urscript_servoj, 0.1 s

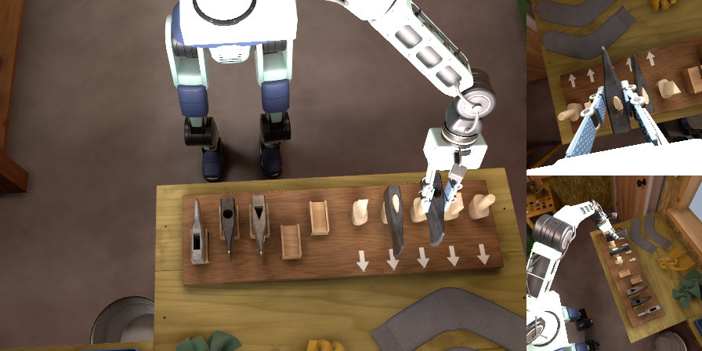R joints -33 47 24 82 -51 49 -99, 535 424 206, 41 -2 -91, -2 -100 1, 30. Torso joints 435. Base. Camera 844 41 1262, -35 2 -94, 6 100 0
servoj([-0.5712, 0.8203, 0.4144, 1.4237, -0.8819, 0.8515, -1.7277])
rq_move(200)
set_torso([0.435])
set_base([0.000, 0.000, 0.0000])

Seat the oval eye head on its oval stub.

servoj([-0.5878, 0.8334, 0.4078, 1.4205, -0.8991, 0.8350, -1.7146])
rq_move(255)
set_base([0.000, 0.000, -0.0001])
